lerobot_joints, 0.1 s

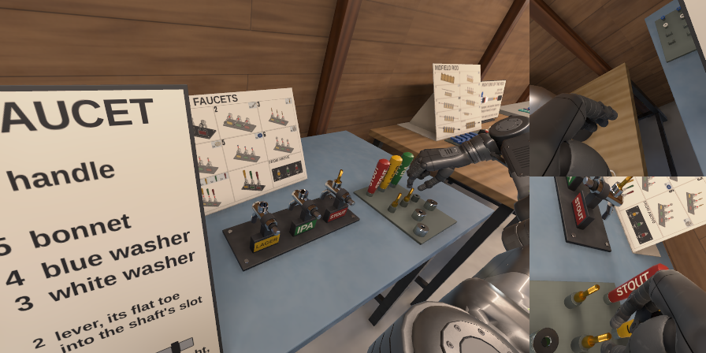R joints 100 109 -72 44 119 -98 -95, 173 -769 89, 17 -10 -98, 83 55 9, 6, tips 15 32 124, 16 62 126, 6 43 74, -10 40 66, -21 39 60. L joints 113 69 -50 132 97 -110 61, 339 268 237, 0 0 -100, -100 0 0, 96, tips 15 12 123, 21 -106 124, 4 -106 125, -13 -107 122, -28 -104 102. Torso joints 197. Base. Head -45 29. Camera 128 -66 439, 55 -61 -57, -69 -71 10
{"right_j1.pos": 100.0, "right_j2.pos": 108.6, "right_j3.pos": -72.4, "right_j4.pos": 43.7, "right_j5.pos": 118.8, "right_j6.pos": -98.4, "right_j7.pos": -95.0, "right_grip.pos": 6, "right_thumb_x.pos": 14.7, "right_thumb_y.pos": 31.8, "right_thumb_z.pos": 124.3, "right_index_x.pos": 15.5, "right_index_y.pos": 62.1, "right_index_z.pos": 125.9, "right_middle_x.pos": 6.2, "right_middle_y.pos": 43.4, "right_middle_z.pos": 74.3, "right_ring_x.pos": -10.0, "right_ring_y.pos": 40.3, "right_ring_z.pos": 65.7, "right_little_x.pos": -21.3, "right_little_y.pos": 38.8, "right_little_z.pos": 59.6, "left_j1.pos": 112.9, "left_j2.pos": 69.1, "left_j3.pos": -49.6, "left_j4.pos": 131.7, "left_j5.pos": 97.1, "left_j6.pos": -109.5, "left_j7.pos": 61.3, "left_grip.pos": 100, "left_thumb_x.pos": 15.1, "left_thumb_y.pos": 12.0, "left_thumb_z.pos": 123.1, "left_index_x.pos": 21.1, "left_index_y.pos": -105.7, "left_index_z.pos": 124.2, "left_middle_x.pos": 4.0, "left_middle_y.pos": -106.2, "left_middle_z.pos": 125.3, "left_ring_x.pos": -12.5, "left_ring_y.pos": -106.9, "left_ring_z.pos": 121.5, "left_little_x.pos": -28.1, "left_little_y.pos": -104.4, "left_little_z.pos": 102.2, "t1.pos": 197.0, "forward.pos": 0.0, "left.pos": 0.0, "turn_left.pos": 0.0, "pan.pos": -44.6, "tilt.pos": 28.9}

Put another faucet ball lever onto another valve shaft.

{"right_j1.pos": 101.5, "right_j2.pos": 109.0, "right_j3.pos": -75.8, "right_j4.pos": 44.2, "right_j5.pos": 119.9, "right_j6.pos": -97.0, "right_j7.pos": -96.0, "right_grip.pos": 7, "right_thumb_x.pos": 14.6, "right_thumb_y.pos": 31.8, "right_thumb_z.pos": 124.3, "right_index_x.pos": 15.4, "right_index_y.pos": 62.0, "right_index_z.pos": 125.9, "right_middle_x.pos": 5.7, "right_middle_y.pos": 43.5, "right_middle_z.pos": 73.6, "right_ring_x.pos": -10.0, "right_ring_y.pos": 40.2, "right_ring_z.pos": 65.7, "right_little_x.pos": -21.0, "right_little_y.pos": 38.8, "right_little_z.pos": 59.6, "left_j1.pos": 112.9, "left_j2.pos": 69.1, "left_j3.pos": -49.6, "left_j4.pos": 131.7, "left_j5.pos": 97.1, "left_j6.pos": -109.5, "left_j7.pos": 61.2, "left_grip.pos": 100, "left_thumb_x.pos": 15.1, "left_thumb_y.pos": 12.0, "left_thumb_z.pos": 123.1, "left_index_x.pos": 21.1, "left_index_y.pos": -105.7, "left_index_z.pos": 124.2, "left_middle_x.pos": 4.0, "left_middle_y.pos": -106.2, "left_middle_z.pos": 125.3, "left_ring_x.pos": -12.5, "left_ring_y.pos": -106.9, "left_ring_z.pos": 121.5, "left_little_x.pos": -28.1, "left_little_y.pos": -104.4, "left_little_z.pos": 102.2, "t1.pos": 197.0, "forward.pos": 0.1, "left.pos": -0.2, "turn_left.pos": 0.0, "pan.pos": -44.5, "tilt.pos": 28.9}
